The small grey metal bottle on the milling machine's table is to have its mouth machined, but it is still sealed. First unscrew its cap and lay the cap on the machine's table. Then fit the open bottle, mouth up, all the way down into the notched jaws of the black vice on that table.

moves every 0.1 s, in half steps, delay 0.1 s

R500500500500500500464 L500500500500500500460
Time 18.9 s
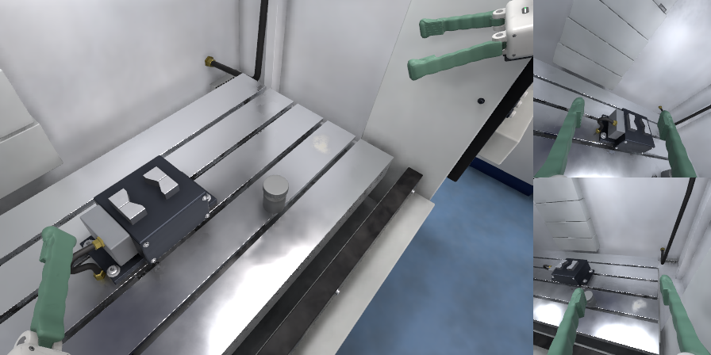C550 R572572382420548536539496592124e678568307 L441588282450532581568456559124e489600149

R494508494 L512504506502502502460
R482522487498500498500 L528510513506506504460
R469538479498502498500 L547516519510510506460
R459548471498502496500 L561522522514514508465
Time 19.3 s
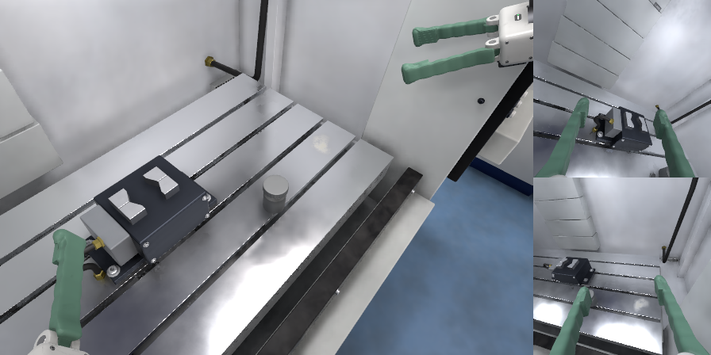C550 R569576380420549536539496592101e677569306 L445589284452529583570456556103e491601148

R451560463496502496500 L575526524516516510500
R443570460496504496500 L583528524518518511500
R439578456496504494500 L591528523520522513500
R435576454496502494500e449556469 L597530521522524513500
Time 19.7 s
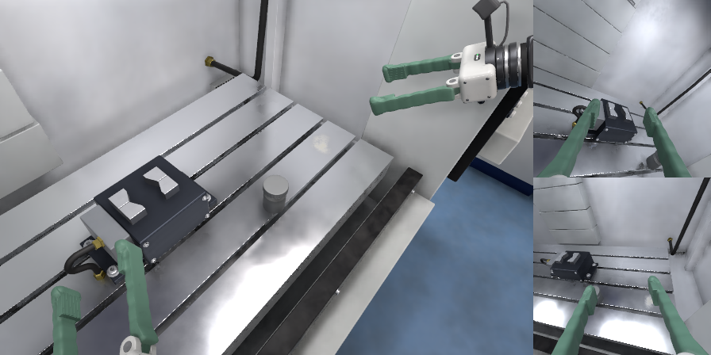C550 R557590372423552536541497591088e672576303 L462595289461515591580456541075e498601144

R435576454496502494500 L601532519524522513500
R437578454496504494500 L603532517524522513500
R439578454496504496500 L602532515524524515500
R437578454496502496500 L602532513524524515500
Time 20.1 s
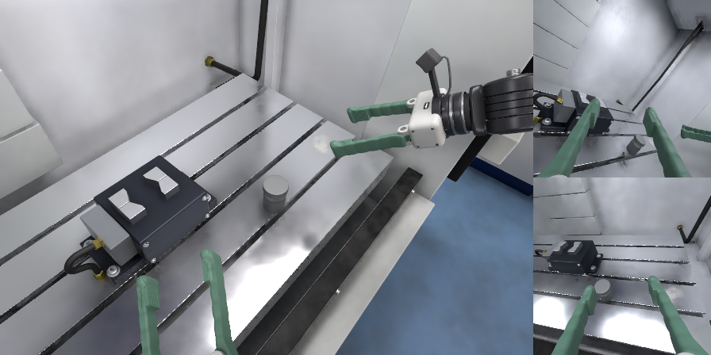C550 R543607362426557536543498590088e660588295 L484602293477495597589459519075e503602141

R441574458496502494500 L598532509524524513500
R447562464496504496500e438536442 L596530507524522513500
R459550469496504496500e448526446 L570522506518516509500
R469540475e461518459 L532510503508508506500
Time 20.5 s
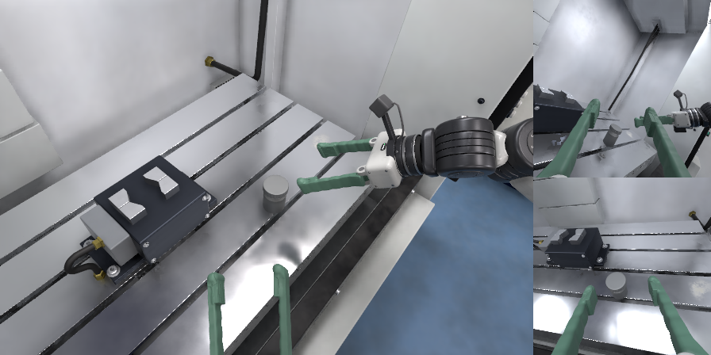C550 R531622353429560536545500589088e646597282 L505609295494476597595467498075e505603145

R480524485e477510475
Re492504490
R500500500500500500500
L500500500
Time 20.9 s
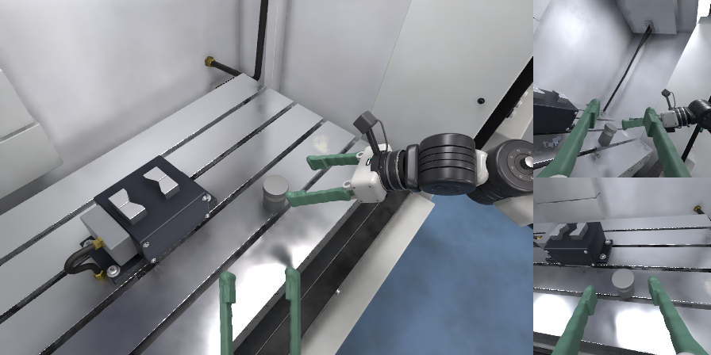C550 R527626351429561536545500589088e641600276 L507609295496474596595469495075e505603147

hold
hold
R484512506500500500490
R470526515
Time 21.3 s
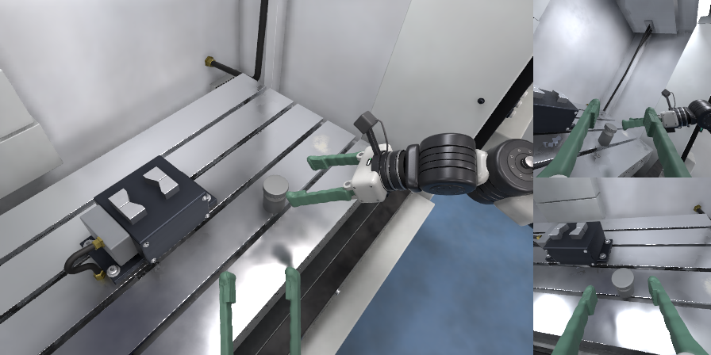C550 R527626351429561536545500589088e641600276 L507609295496474596595469495075e505603147

R463534519
R463532519
R466530517e476504517
R472524515e491498528
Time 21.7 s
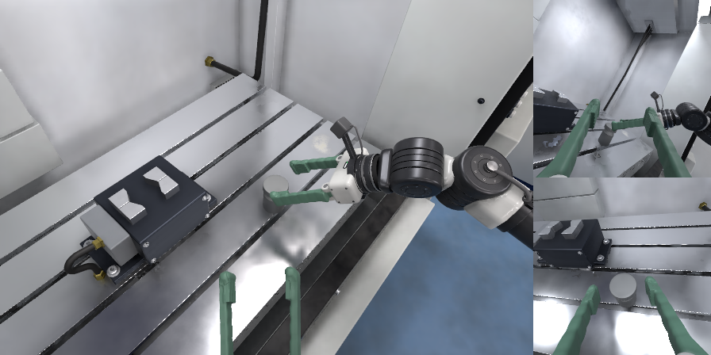C550 R519633355429561536545500589078e634602278 L507609295496474596595469495075e505603147

R478520513e499496530
R484514508e501496524
R492508502e500498514
R498502500
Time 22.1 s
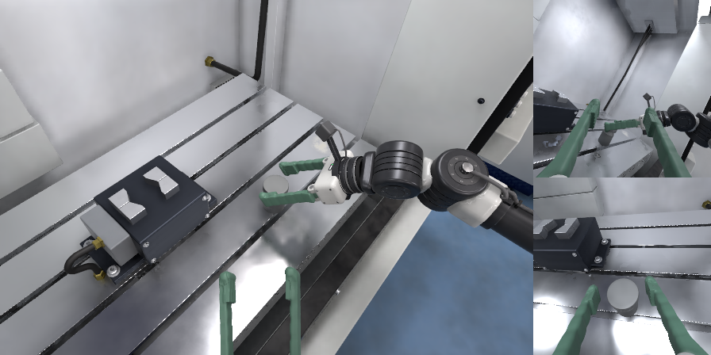C550 R515637358429561536545500589078e633601284 L507609295496474596595469495075e505603147

hold
R500498500500500500460
R500500500500500500460
R500500502500500500460
R500500500500500500460
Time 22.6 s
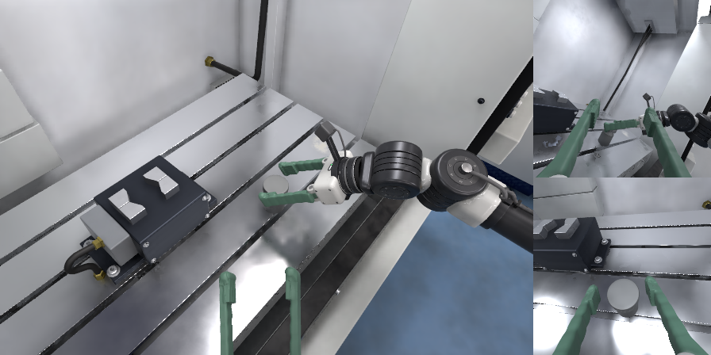C550 R515638357429561536545500589077e633601285 L507609295496474596595469495075e505603147

R500500500500500500460
R500500500500500500460
R500500500500500500490
R500500500500500500490
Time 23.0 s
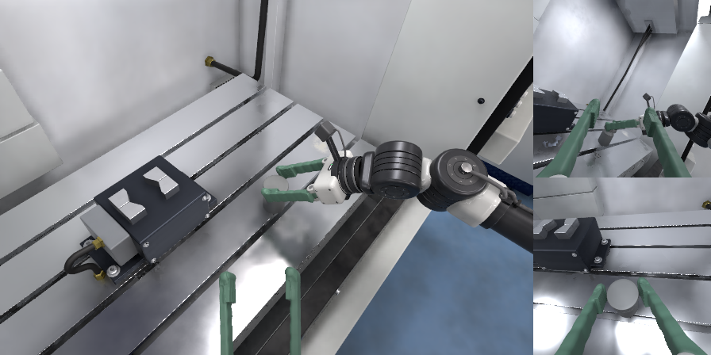C550 R515638358429561536545500589053e633601285 L507609295496474596595469495075e505603147

R500500500500500500490
hold
hold
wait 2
R502482498
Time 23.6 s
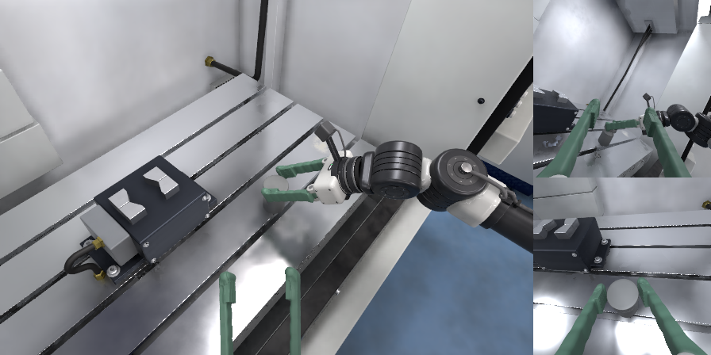C550 R515638358429561536545500589052e633601285 L507609295496474596595469495075e505603147

R504464494498500500500
R502452488490502498500
R500448484482504497500e481498533
R497456482476504495500e467498545
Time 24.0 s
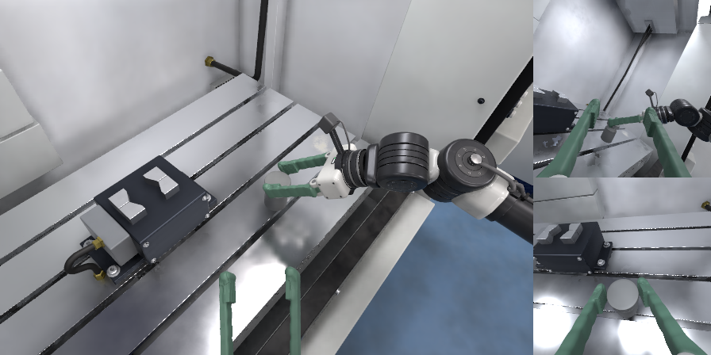C550 R515631356430562534546503589052e633601287 L507609295496474596595469495075e505603147

R495466480472506493500
R495474478470506493500
R495476476470506493500
R495478476468506493500
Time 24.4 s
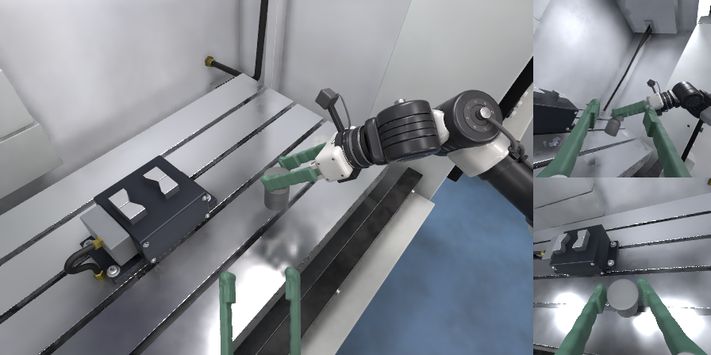C550 R514623351434571525550517585052e625600298 L507609295496474596595469495075e505603147

R491476474468504493500e475458611
R489478470466504491500e504434636
R493482468464506491500e512420636
R493482466462508491500e505420614
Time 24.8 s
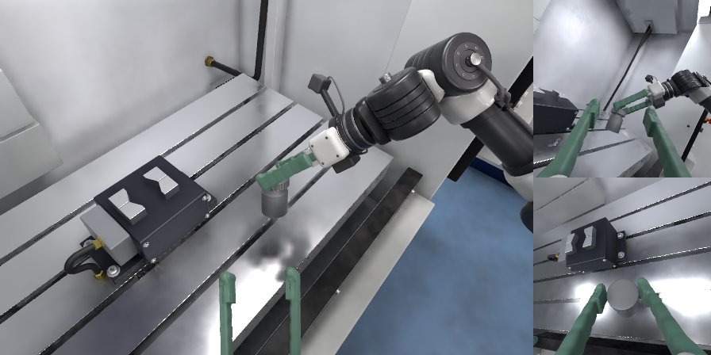C550 R512618345438578511555533576052e621592319 L507609295496474596595469495075e505603147

R493480464462506491500e497430588
R491476464464506493500e488438568
R491478462464508493500e486450554
R491478462462508493500e481458543
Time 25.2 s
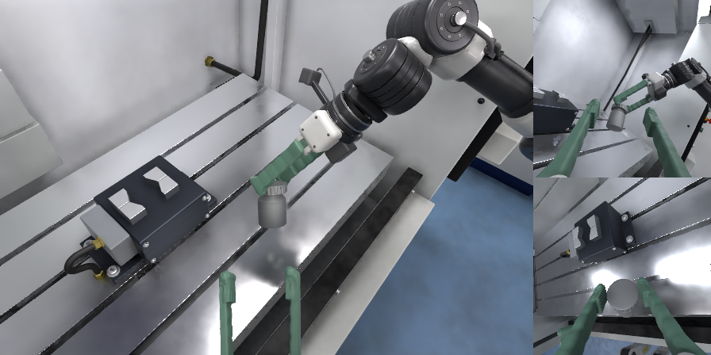C550 R510614338443582493562549562052e620577339 L507609295496474596595469495075e505603147

R491476464462506491500e481466533
R489476464464506493500e481470525
R487476464464508493500e485474522
R489478466466508493500e489476520
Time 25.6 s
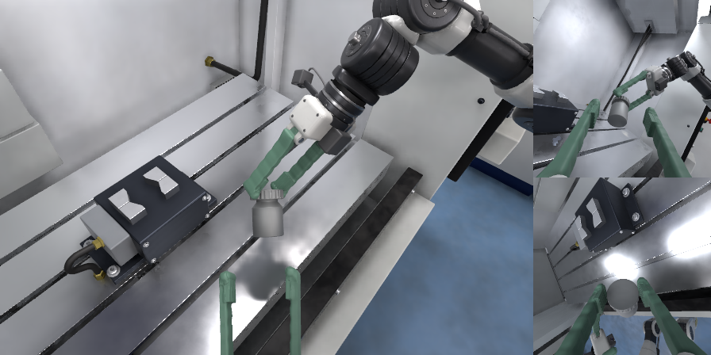C550 R508609330447580474568559544052e616569346 L507609295496474596595469495075e505603147

R491478470470506495500e493478518
R491482474474506495500e496480514
R493488480478504497500e498484512
R494488486484502498500e500488508
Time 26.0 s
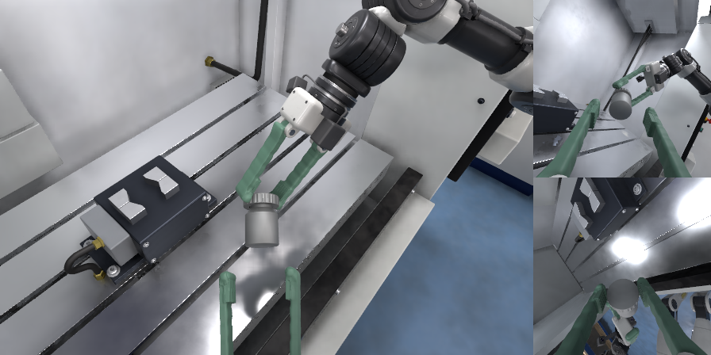C550 R506605323449575459573564525052e614564350 L507609295496474596595469495075e505603147

hold
R500496498498500500500
hold
hold
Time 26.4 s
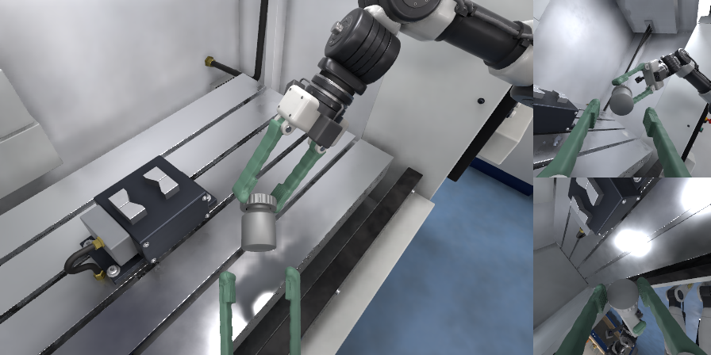C550 R505604321449573454574565520052e614563351 L507609295496474596595469495075e505603147

L499494526500500500493
L500488552500500502500
L498484564500498504500
L498486560498498504500
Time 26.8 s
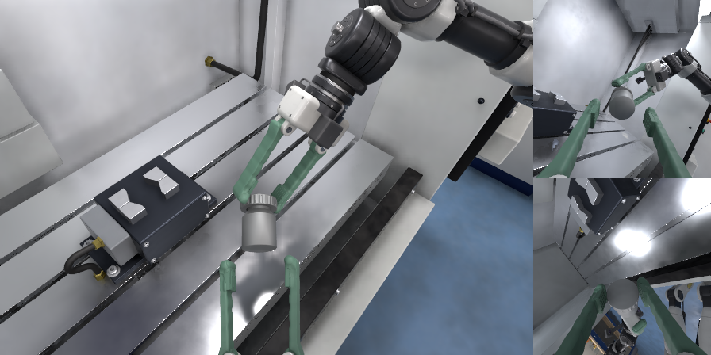C550 R505603321449573454574564520052e614563351 L507608301496474596595470495073e505604152

L499488548
L499490534498500502500
L499496518
L500500506
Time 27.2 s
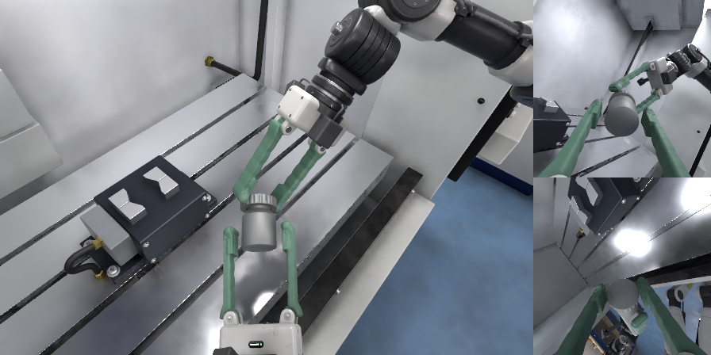C550 R505604321449573454574564520052e614563351 L507605312496474597596472496068e504604162

hold
L500498500500500500460
L500498500500500500460
L500500500500500500460
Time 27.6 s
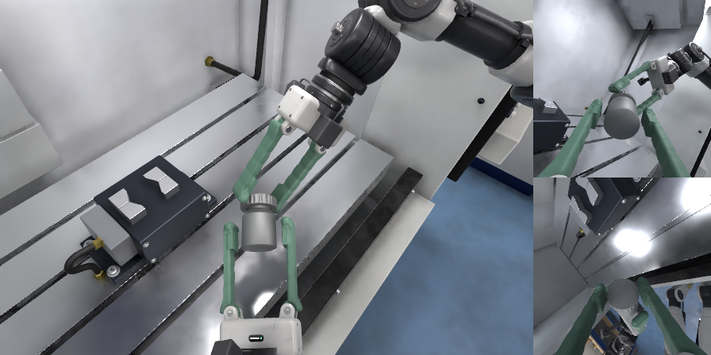C550 R505604321449573454574565520052e614563351 L507605312496475597596472496068e504604162

L500500498500500500460
L500500498500500500460
L500500500500500500490
L500500500502500500490
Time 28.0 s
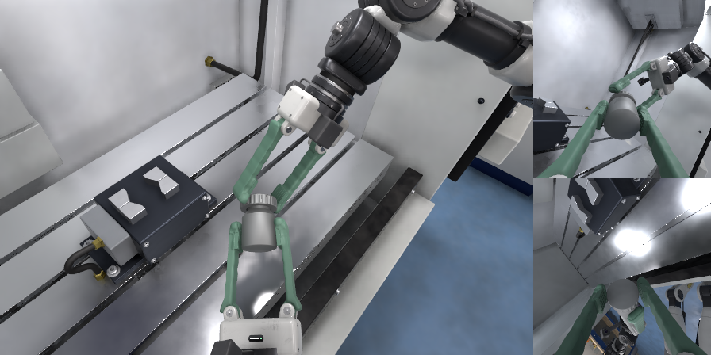C550 R505604321449573454574565520052e614563351 L507605312496475597596472497047e504604162

L500500500500500500490
L500498500500500500500
hold
hold
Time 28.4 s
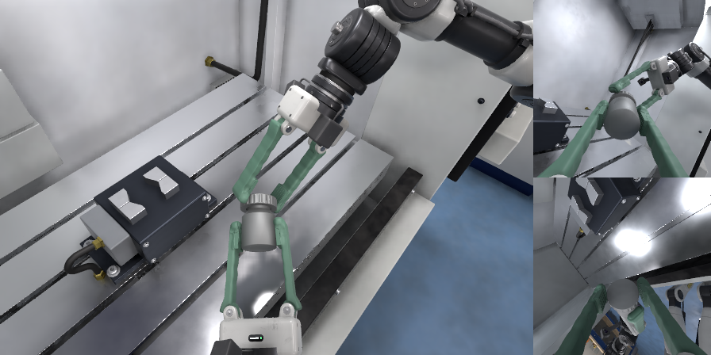C550 R505604321449573454574565520052e614563351 L507605312496474597596472496047e504604162

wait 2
R500500500500500502500 L500500498501504482500
R500500500500500506500e514492504 L500500498503510462500
R498498500500498512500e528490505 L498498500502516438500
R500498500498496516500 L500498500504522418500
